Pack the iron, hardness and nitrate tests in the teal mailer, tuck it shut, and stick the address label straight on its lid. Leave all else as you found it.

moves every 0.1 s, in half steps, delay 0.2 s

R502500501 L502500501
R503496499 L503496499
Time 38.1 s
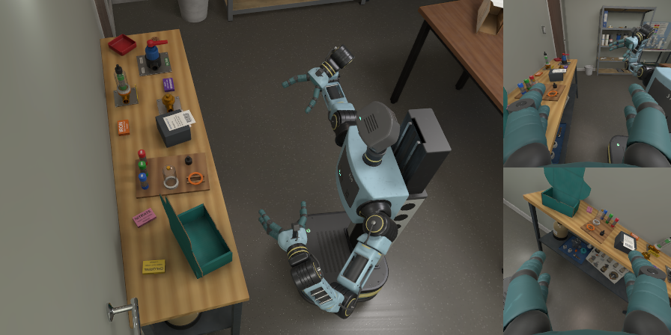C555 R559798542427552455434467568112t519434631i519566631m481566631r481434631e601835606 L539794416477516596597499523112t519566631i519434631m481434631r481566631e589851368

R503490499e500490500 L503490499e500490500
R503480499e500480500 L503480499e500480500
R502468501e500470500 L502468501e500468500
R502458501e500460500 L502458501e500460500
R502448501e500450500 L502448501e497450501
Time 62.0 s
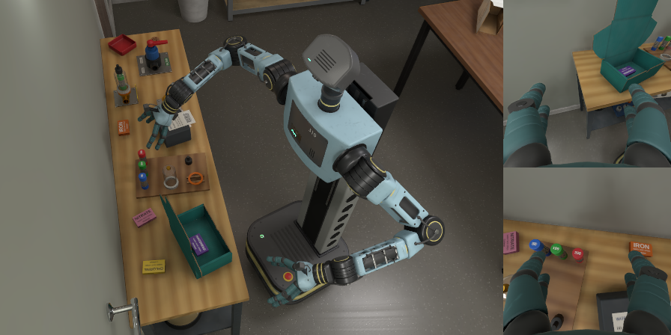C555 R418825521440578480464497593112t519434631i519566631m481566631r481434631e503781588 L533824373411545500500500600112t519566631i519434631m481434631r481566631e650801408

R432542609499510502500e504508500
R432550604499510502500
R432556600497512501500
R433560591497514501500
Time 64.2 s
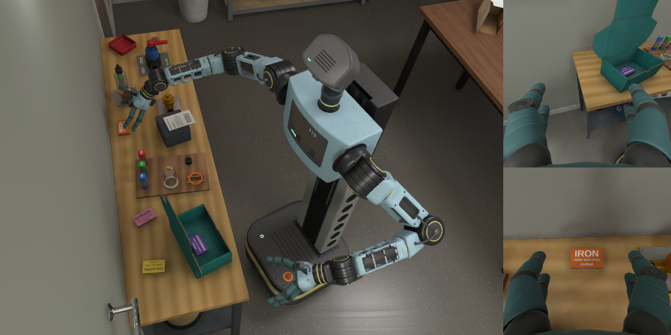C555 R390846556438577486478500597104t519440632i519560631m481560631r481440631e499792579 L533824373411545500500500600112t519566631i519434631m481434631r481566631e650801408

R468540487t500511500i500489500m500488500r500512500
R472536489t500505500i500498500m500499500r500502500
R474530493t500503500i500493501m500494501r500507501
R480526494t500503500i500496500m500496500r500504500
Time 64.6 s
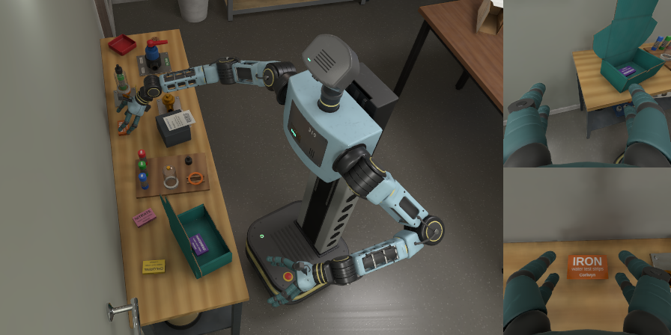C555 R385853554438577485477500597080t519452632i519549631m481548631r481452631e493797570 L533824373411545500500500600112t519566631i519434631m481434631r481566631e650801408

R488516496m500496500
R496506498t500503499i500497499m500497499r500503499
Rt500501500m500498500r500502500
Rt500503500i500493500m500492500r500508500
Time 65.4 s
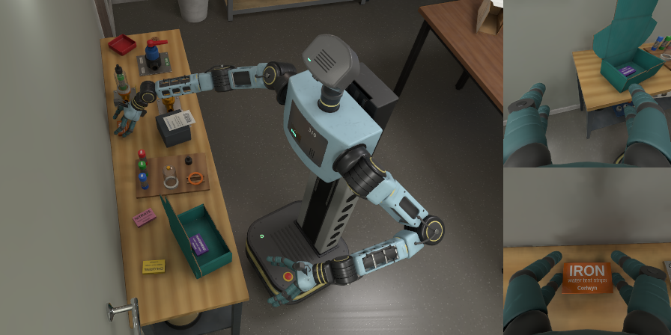C555 R381858553438577486478500597069t519457631i519542631m481544631r481456631e490799565 L533824373411545500500500600112t519566631i519434631m481434631r481566631e650801408

Ri500501500
R502498501m500497500
Rr500503500
hold
R502498501m500496500
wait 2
R512472504r500504500
R520446504m500496500
R530426498500498500500
R537424486500494500500
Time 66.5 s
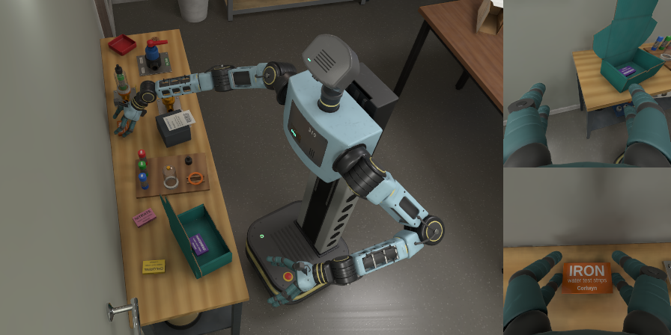C555 R382855553437577486478500597069t519457631i519542631m481544631r481456631e492798568 L533824373411545500500500600112t519566631i519434631m481434631r481566631e650801408

R549424460498490499500m500495500r500505500
R560424435498488499500e525456554
R571428415498488499500
R576434405498488499500
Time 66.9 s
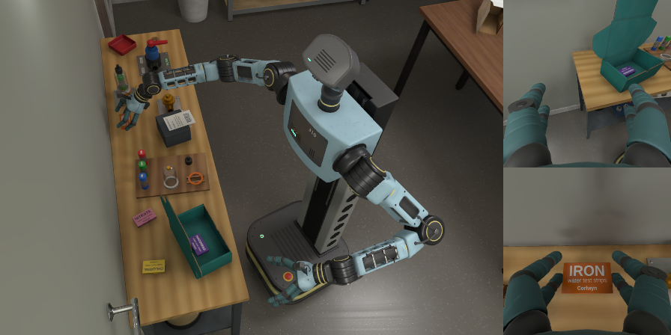C555 R390841548438577483474500596069t519457631i519542631m481544631r481456631e497792578 L533824373411545500500500600112t519566631i519434631m481434631r481566631e650801408

R579440400498490499500
R580444398499490497500r500505500
R581450396499492497500
R581454396498492499500m500494500r500506500e495498497
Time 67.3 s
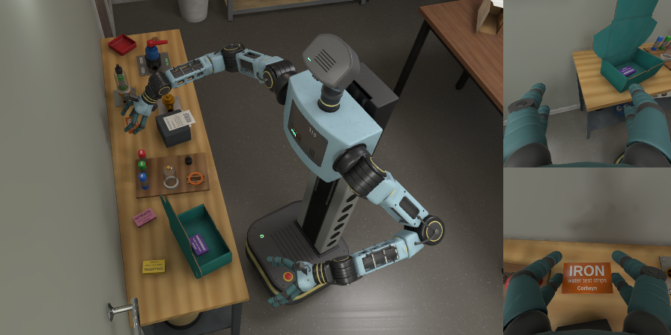C555 R401831533439577480469500595069t519457631i519542631m481544631r481456631e500786584 L533824373411545500500500600112t519566631i519434631m481434631r481566631e650801408

R582460394498492499500e491510488
R585464393498492499500e486522479
R585470393498492499500e484536466
R584476391498492499500e479544455
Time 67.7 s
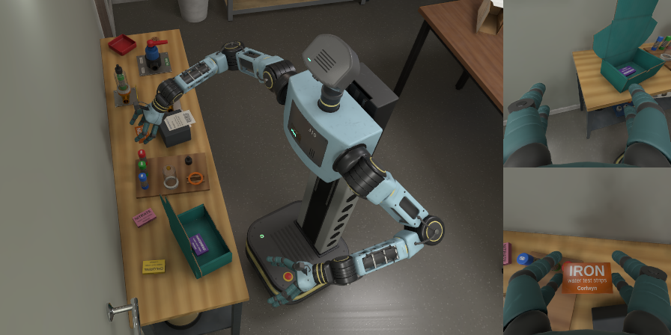C555 R416823512441577477464500593069t519457631i519542631m481544631r481456631e499787582 L533824373411545500500500600112t519566631i519434631m481434631r481566631e650801408

R584480391
R585486389498494499500
R583492388498494499500r500507500
R583496388498492499500
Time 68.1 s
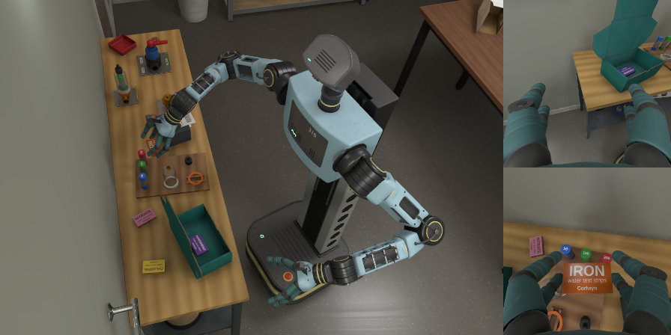C555 R429820495442577475461500592069t519457631i519542631m481544631r481456631e495796573 L533824373411545500500500600112t519566631i519434631m481434631r481566631e650801408

R580502389500492500500m500493500
R580508389e484542403
R579514388500494500500
R577518387500494500500r500507501
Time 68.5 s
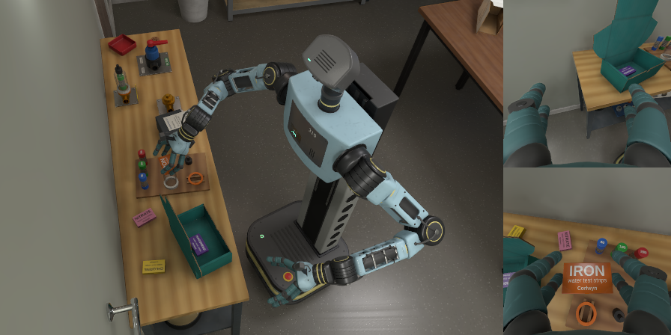C555 R442820474443577473458501591069t519457631i519543631m481544631r481456631e491805556 L533824373411545500500500600112t519566631i519434631m481434631r481566631e650801408

R572522387498494499500
R571524386499494502500
R566528386499494502500r500507500e513518396
R564530385499494502500e517510398
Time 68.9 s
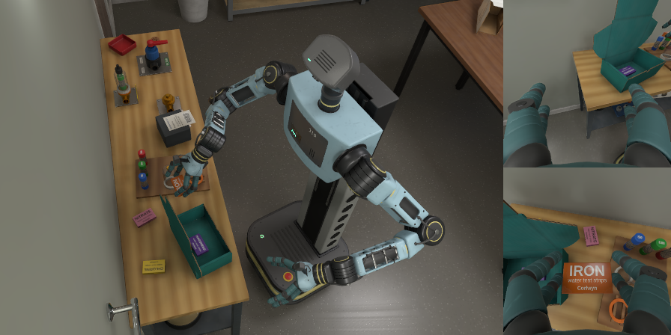C555 R455823454443577471455500589069t519457631i519543631m481544631r481457632e491811537 L533824373411545500500500600112t519566631i519434631m481434631r481566631e650801408

R560530385500494500500e520504400
R556530387498494499500m500492500e525500402
R547526405
R534520428497496501500
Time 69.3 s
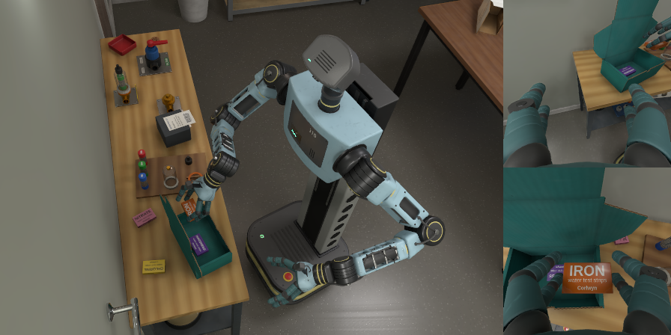C555 R465829432444577470452499588069t519457631i519543631m481544631r481457632e494812519 L533824373411545500500500600112t519566631i519434631m481434631r481566631e650801408

R519512460r500507499
R509504484
hold
hold
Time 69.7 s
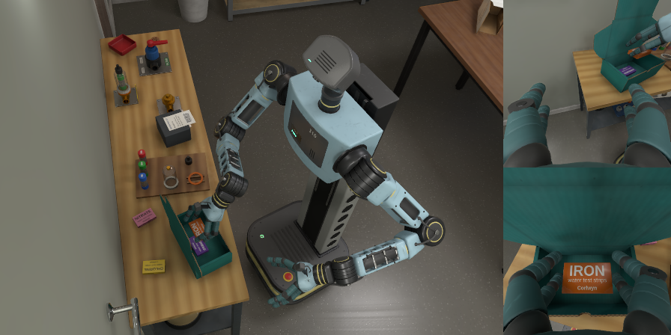C555 R471832420444576469451500587069t519457631i519543631m481544631r481457631e497812510 L533824372411545500500500600112t519566631i519434631m481434631r481566631e650801408

hold
Rr500508500
Rm500491500
R500500504
R497500505
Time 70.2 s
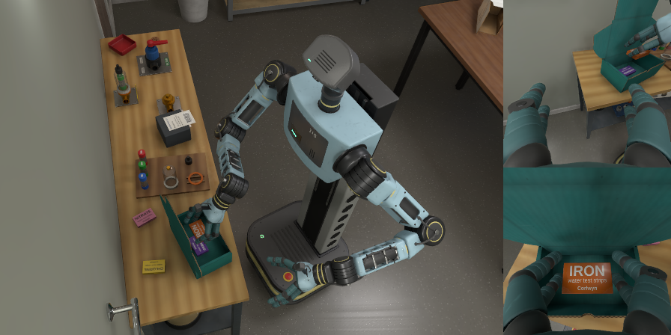C555 R471832420444576468451500587069t519457631i519543631m481543631r481457631e497812510 L533824372411545500500500600112t519566631i519434631m481434631r481566631e650801408

hold
hold
R501500503
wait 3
R499520502
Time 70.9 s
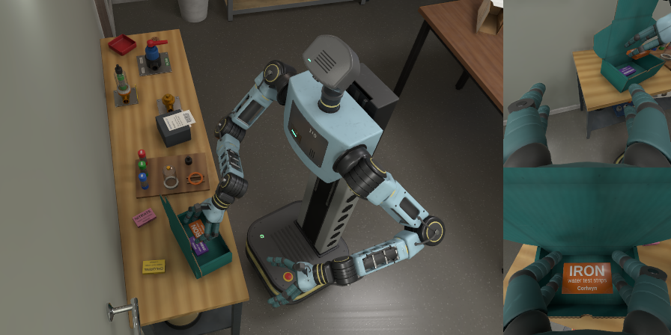C555 R471832420444576468451500587069t519457631i519543631m481543631r481457631e497812511 L533824373411545500500500600112t519566631i519434631m481434631r481566631e650801408

R496544498
R495568497
R494578494500500500500r500508501e511510506
R495572497m500491500
R498560499
